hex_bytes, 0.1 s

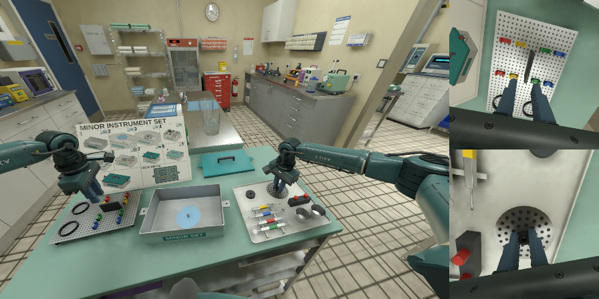R 231 498 443, 0 100 0, -58 0 81, 16. L -430 412 331, 0 100 1, 27 1 -96, 24. Base. Camera 518, 0 56 83, 100 0 0

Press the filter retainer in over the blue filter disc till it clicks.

82680C7677FF80080EFF4800800800800800800C8E800800800
